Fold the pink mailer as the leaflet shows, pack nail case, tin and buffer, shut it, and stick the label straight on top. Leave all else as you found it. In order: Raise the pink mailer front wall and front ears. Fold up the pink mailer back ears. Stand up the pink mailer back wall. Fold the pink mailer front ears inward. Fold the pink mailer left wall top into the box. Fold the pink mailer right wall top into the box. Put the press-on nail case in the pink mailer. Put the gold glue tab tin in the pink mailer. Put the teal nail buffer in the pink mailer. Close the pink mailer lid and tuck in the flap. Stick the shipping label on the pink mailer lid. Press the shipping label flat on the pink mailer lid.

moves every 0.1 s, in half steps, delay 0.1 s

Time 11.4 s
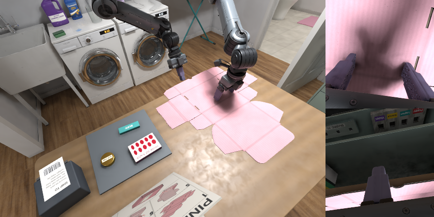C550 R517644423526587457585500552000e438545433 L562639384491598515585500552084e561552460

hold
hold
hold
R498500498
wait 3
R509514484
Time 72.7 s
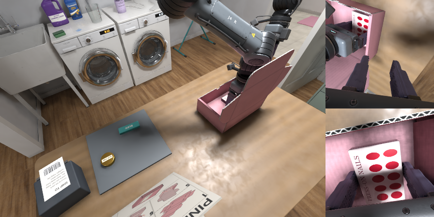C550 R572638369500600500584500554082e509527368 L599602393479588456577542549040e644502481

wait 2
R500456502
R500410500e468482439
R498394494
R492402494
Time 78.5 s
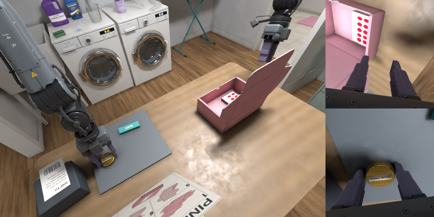C550 R437636308511598482584500554055e406502350 L599602393479588457577542549040e644502481

hold
R500500500500500500497
hold
R500500500500500500497
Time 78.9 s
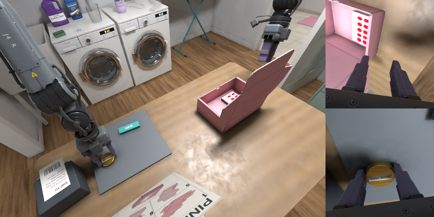C550 R437636308511598482584500554050e406502350 L599602393479588457577542549040e644502481

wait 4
R502456502
R510414504
R534412509
R565436522
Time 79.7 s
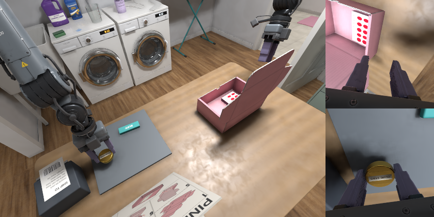C550 R437629308511598482584500554050e401495351 L599602393480588457577542549040e644502481

R587462533
R593482536
R599492536e529524481
R599494536e535528477
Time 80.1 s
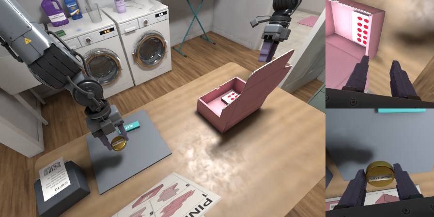C550 R455617315511598482584500554050e401493350 L599602393479588457577542549040e644502481

R597492536
R595492538502500500500
R597492538
R597492538
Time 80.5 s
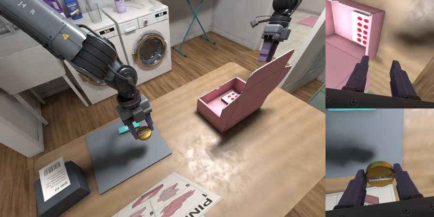C550 R476615323511598483584500554050e409500345 L599602393479588457577542549040e644503481

R597492538
R597492536e569540481
R597492536e575538481
R597494536e579540487
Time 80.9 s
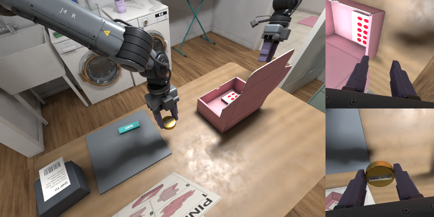C550 R498614331511598483584500554050e422509341 L599602393480588456577542549040e644502481

R597494538e584540491
R597496536e588538495
R597502536e592538501
R597506536e594534508
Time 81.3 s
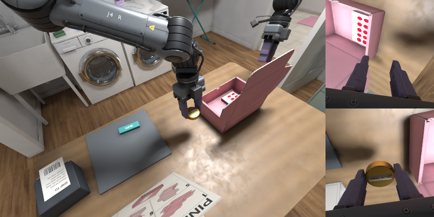C550 R520612339511598483584500554050e441518339 L599602393480588457577542549040e644503481

R597508534e596530514
R597510534e597526520
R597510536e595520524
R589508531e589514525
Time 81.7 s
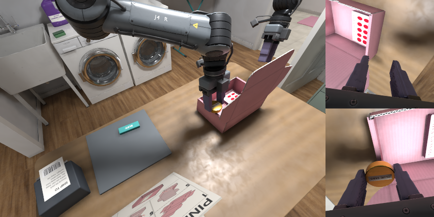C550 R542614347511598483584500554050e463525342 L599602392480588456577542549040e644502481

R553506520
R516502507
hold
hold
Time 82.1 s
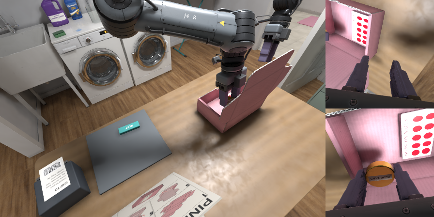C550 R554616351511598483584500554050e475527346 L599602393479588457577542549040e644502481

R500536500
R500574498
R500586502
R500580500e519512519
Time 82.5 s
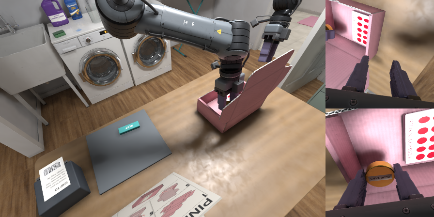C550 R554624351511598483584500554050e476529348 L599602393479588457577542549040e644502481

R498556498
R500530498
R500514500
R500508502500500500509
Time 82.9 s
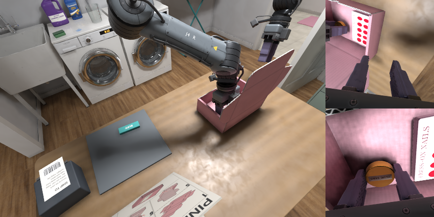C550 R554636351511598483584500554050e480531351 L599602393479588457577542549040e644502481

R500504500
hold
hold
hold
